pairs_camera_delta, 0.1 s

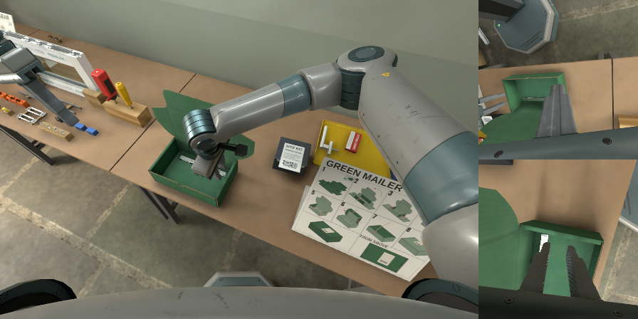R -63 38 703, 7 39 92, -38 86 -34, 27. L -419 -98 545, 28 63 73, -87 -14 46, 0. Base. Head 0 56. Camera 737, 0 -55 -83

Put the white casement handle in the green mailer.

R: position x=+61 y=+24 z=-20 rotation rx=-6.1 ry=-2.2 rz=+0.2 | L: position x=+0 y=+0 z=+0 rotation rx=+0.0 ry=-0.1 rz=+0.0 | base forward=+0 left=+0 turn_left=+0.0 | head pan=+0.0 tilt=-0.1
